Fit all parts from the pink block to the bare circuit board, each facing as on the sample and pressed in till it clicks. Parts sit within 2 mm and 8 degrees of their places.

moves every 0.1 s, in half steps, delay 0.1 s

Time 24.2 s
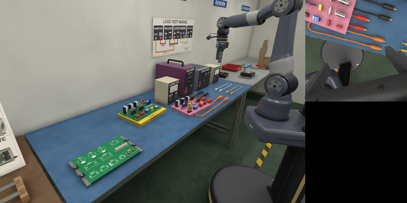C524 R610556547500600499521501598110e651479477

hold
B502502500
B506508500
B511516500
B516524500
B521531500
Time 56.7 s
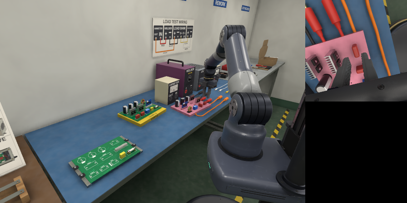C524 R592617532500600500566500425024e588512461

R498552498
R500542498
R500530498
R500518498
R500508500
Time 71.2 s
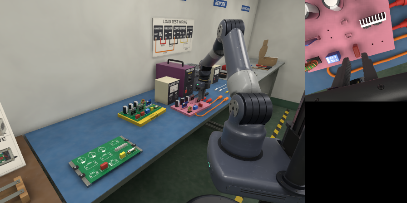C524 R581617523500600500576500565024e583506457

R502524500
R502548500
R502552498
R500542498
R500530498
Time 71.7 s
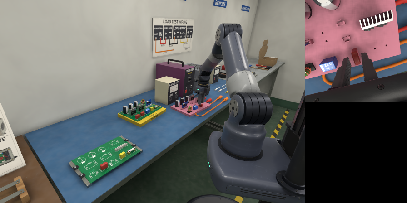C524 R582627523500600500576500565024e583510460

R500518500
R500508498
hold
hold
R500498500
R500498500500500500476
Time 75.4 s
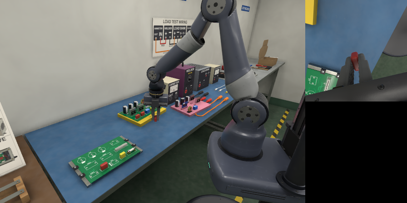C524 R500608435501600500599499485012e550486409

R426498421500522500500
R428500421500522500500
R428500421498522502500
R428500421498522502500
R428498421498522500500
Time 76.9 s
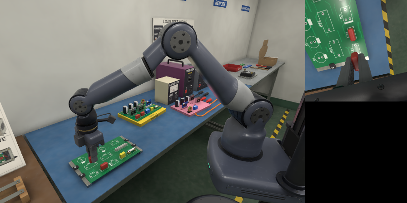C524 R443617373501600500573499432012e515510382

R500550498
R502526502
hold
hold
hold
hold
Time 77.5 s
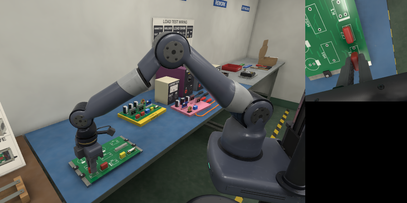C524 R443626372500600500571500430012e510517380

hold
R505496503
hold
hold
R502498502
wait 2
R502506500
R500518500
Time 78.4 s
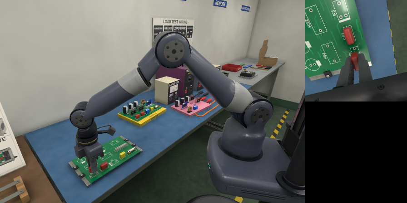C524 R443626373500600500571500430012e510516381

R500520500
R502514500
R505506505
R510504511
R510510509
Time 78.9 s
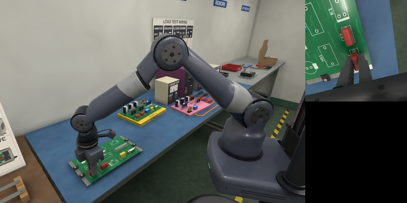C524 R443629373500600500572500430012e509518380

R505516503
R502524502
R502530500
R502526502
R502526502
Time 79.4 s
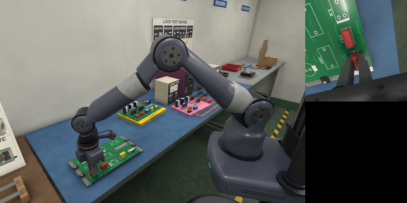C524 R443631373500600500572500430012e508519380

hold
hold
R502510502
R502498502
R502494502
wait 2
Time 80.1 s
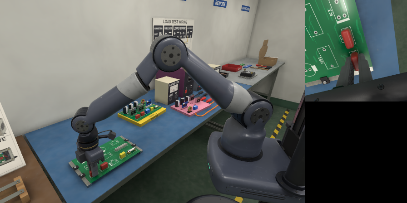C524 R443631373500600500572500430012e509519380

R502494502498500500518
hold
hold
hold
hold
hold
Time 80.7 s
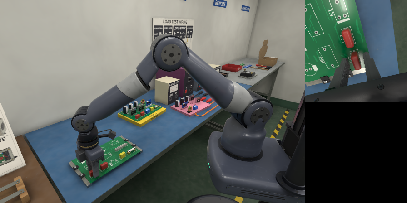C524 R443630373500600500572499430030e509519381

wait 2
R502466500
R505434503
R520420521
R537428543
R555450562500502500500
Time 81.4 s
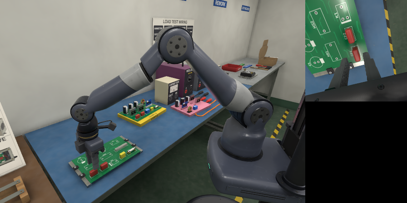C524 R445619374500600500572500430030e514512382

R569478574
R574492583
R574496583502502500500
R574498581
R574500581
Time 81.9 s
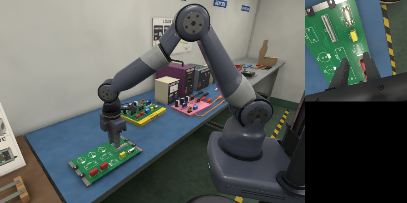C524 R462612394500600500571500429030e526498392

R574500583500502500500
R574498581
R574498581
R574500583502502498500
R574500583
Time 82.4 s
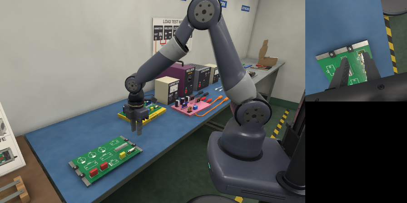C524 R483612416500600499570500428030e538491402

R576498583
R574498581500502500500
R574498583
R574500583
R574500581502502500500
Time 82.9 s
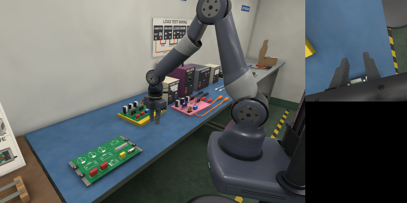C524 R503612439500600499569500427030e548488412

R574500583
R574500581
R574500583502502498500
R572500583
R572500581
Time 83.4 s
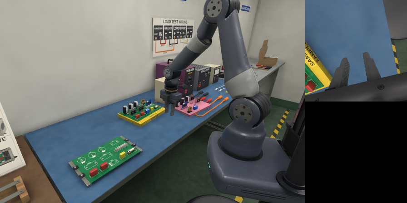C524 R523612461499600499567500426030e558487421

R572498581
R574498583
R574500581502502498500
R574500583
R572500581500502500500
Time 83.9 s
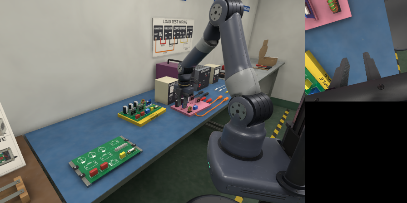C524 R544612483500600500567500426030e566490432

R572500579500502500500
R574500581
R569504578502502498500
R564510569
R547518551
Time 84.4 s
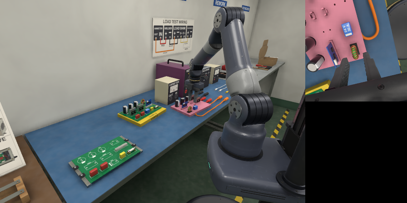C524 R564613506500600499566500424030e575496445

R530524532
R512516514
hold
hold
hold
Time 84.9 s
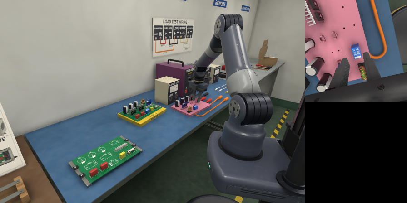C524 R571617514500600500565500424030e578502451

hold
R499500496
R497500496
R497500496
hold
hold
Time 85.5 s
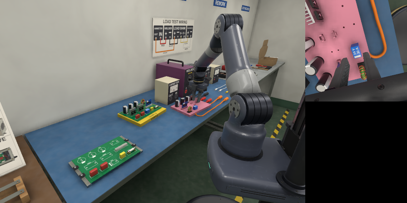C524 R570617513500600500565500424030e577501451

R500524498
R500548498
R500554498
R500542500
R500530500
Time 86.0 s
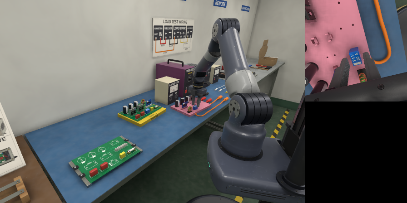C524 R570626513500600500565499424030e577505455

R500518498
R500508498
hold
hold
hold
R500498500500500500470
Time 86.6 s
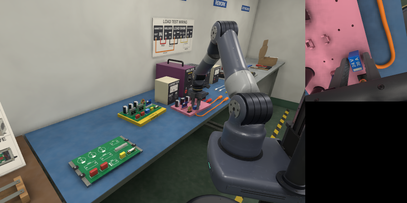C524 R570630513500600500565500424030e577508458

hold
hold
hold
hold
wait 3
R502476498
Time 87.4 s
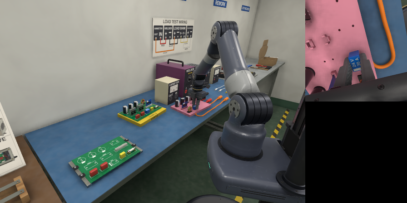C524 R570630513500600500565500424018e577508458

R500448498
R497424494
R490412487
R470424464
R446448440
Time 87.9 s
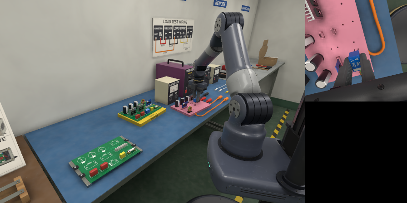C524 R569613511500600500565500424018e577500450

R433474424500498500500
R430490420
R430498420
R428498421498498502500
R428498419
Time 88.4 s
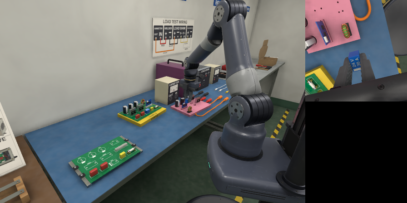C524 R550608491501600500566500425018e570490435

R430500420
R428500421500498500500
R428498421
R430498420498498502500
R430500420498498502500
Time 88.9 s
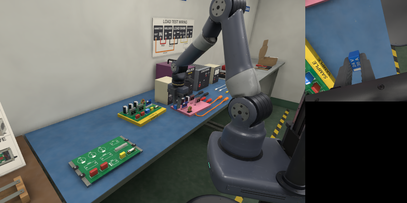C524 R530608469501600500567500426018e563486423

R430500420
R428500421
R428500421498498502500
R428500421
R428498421
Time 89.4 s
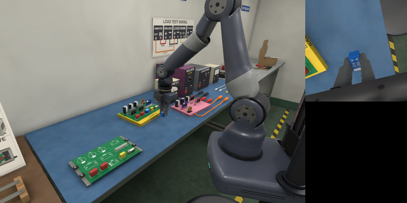C524 R511608447500600500569500427018e555485414

R428498421500498500500
R428500421
R428500421498498500500
R431498422
R428500421498498502500
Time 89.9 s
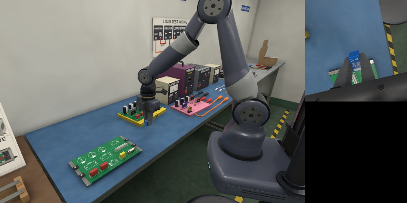C524 R489608423501600500570500428018e544488404

R428500421
R430498420498498500500
R432498422
R430502420
R431512422500498502500
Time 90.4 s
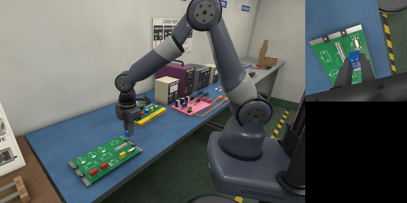C524 R472608403501600500571500429018e535492397

R435524427
R453548449
R473568470498498500500
R490566487
R500548498
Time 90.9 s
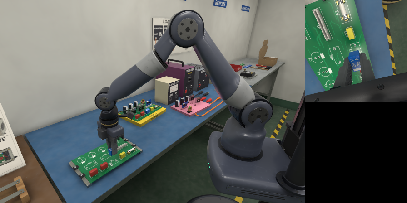C524 R458620389501600500572499430018e521503389

R504524501
R502506502
R502498502
hold
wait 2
R505498503
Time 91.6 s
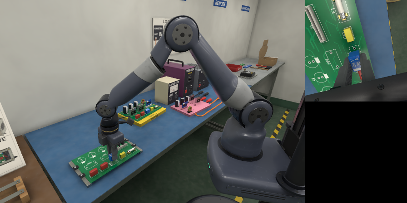C524 R458625389500600500572500430018e518506389

hold
hold
hold
R500510500
R500520498
R500520498
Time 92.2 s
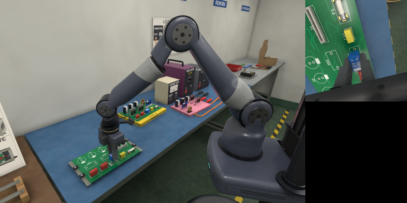C524 R459626389501600500572500430018e517507389

R502514502
R507506507
R512504510
R507510505
R502518502
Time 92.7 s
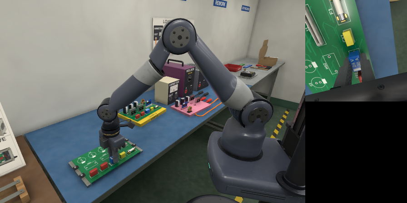C524 R459629389499600499572500430018e516508390

R502526502
R502530502
R502530502
hold
hold
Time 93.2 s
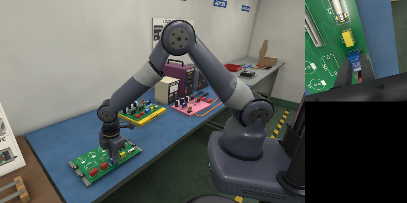C524 R459630389500600500572500430018e515509389

R502510502
R502496502
R502494502
hold
hold
R502494502500500500510
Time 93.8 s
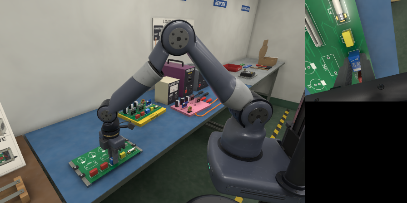C524 R459630389500600500572500430018e516509389

hold
hold
hold
hold
hold
R502468500
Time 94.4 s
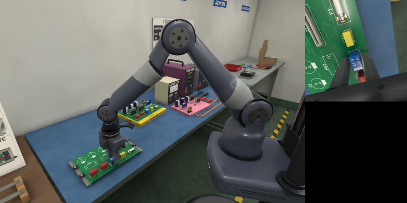C524 R459630389500600500572500430028e516509389

R505436503
R520422521
R537430543500502500500
R555454564
R567478576500502500500
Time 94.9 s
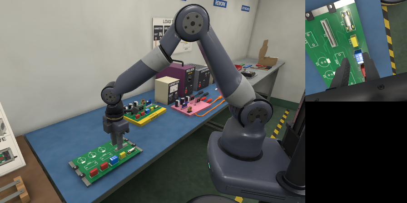C524 R466613397500600500571500430028e528497393

R574492583
R572498581502502500500
R572500581
R574500583
R572498583500502500500
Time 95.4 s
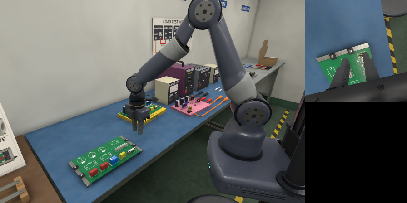C524 R484612417500600500570500429028e537491401

R572498583
R572500583502502498500
R570500582502502498500
R572500583
R572500583502502500500
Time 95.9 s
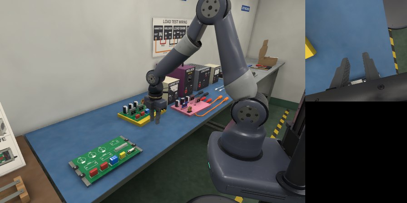C524 R503612440500600500569500428028e547488411

R572498581
R572498581
R572500583500502500500
R572500583
R572500581502502498500
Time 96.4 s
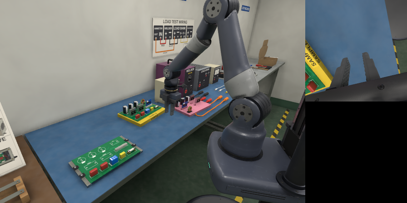C524 R523612462499600499568500426028e557487421

R570500582502502498500
R570500584
R572500583502502500500
R570500582
R570500582502502498500
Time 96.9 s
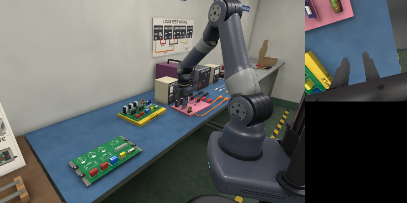C524 R543613485499600500566500425028e565490432

R567504576500502498500
R562510569
R547518551
R528522532502502500500
R512516514
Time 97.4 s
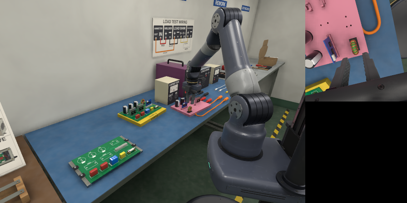C524 R558616503500600499566500425028e572496444

hold
hold
hold
hold
hold
R497500496
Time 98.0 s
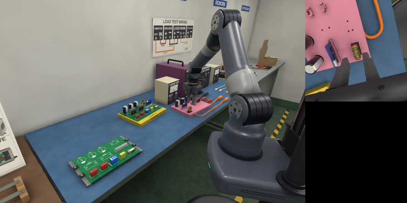C524 R559617504500600500565500424028e572498446

hold
hold
hold
R500522498
R502544498
R502548500
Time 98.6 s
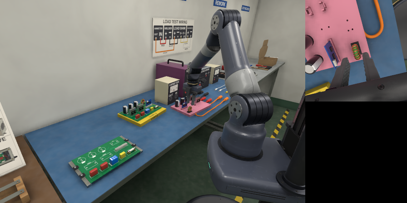C524 R559619503500600500565500424028e572498447

R500538500
R500526500
R500516498
R500508498
R500502498
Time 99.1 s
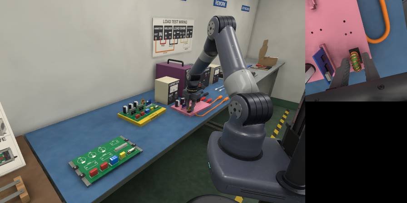C524 R559628503500600500565500424028e571503452

hold
hold
R500498500500500500472
hold
hold
hold
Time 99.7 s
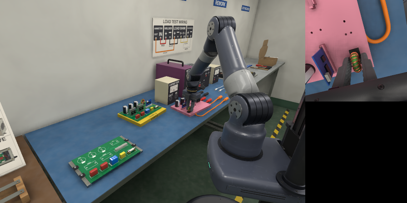C524 R559629503500600500565500424014e571504452

hold
hold
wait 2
R502476498
R500448498
R495422497
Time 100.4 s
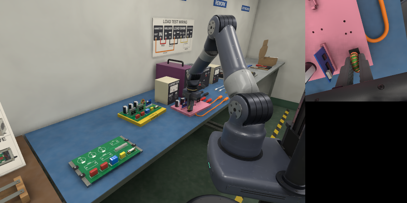C524 R559625503500600500565500424013e571502451

R488412490
R462426468500498500500
R435450448
R419474438500498500500
R414490433498498500500
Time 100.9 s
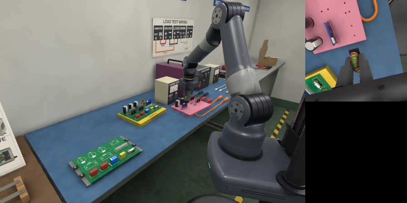C524 R549607495500600501566500425013e570492437

R416498433498498500500
R414498433
R414500433500498502500
R414500433
R414500433498498500500
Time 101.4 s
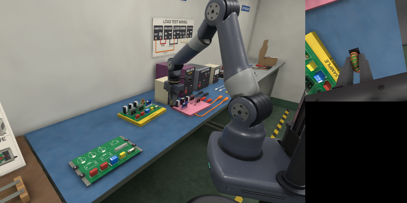C524 R525607477500600500567500426013e560489428

R414498433498498500500
R414500433500498502500
R416500433500498502500
R416500435
R414498435498498500500
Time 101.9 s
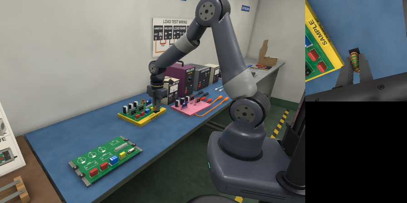C524 R501607459500600500568500427013e550490420

R416498435
R414498433500496502500
R416500433
R416500433
R414500435498498500500
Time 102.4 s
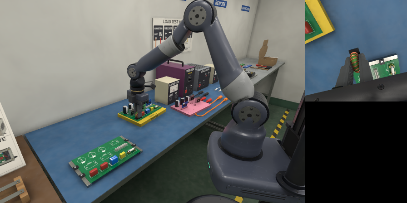C524 R478607441500600501570500429013e538494413

R416502435
R418510434498498502500
R423522438
R444548454
R468568475500498500500
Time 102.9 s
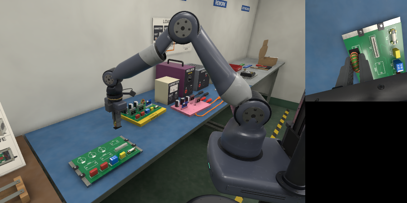C524 R455611424500600500571500430013e524503406

R486566490
R498548498
R502524502
hold
hold
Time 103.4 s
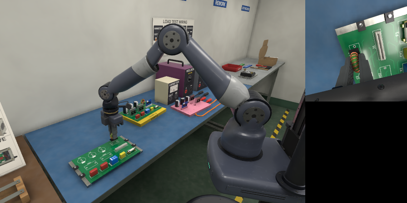C524 R452624421500600500572500430013e515511406

hold
hold
hold
R504498501
R507498503
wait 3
R499508496
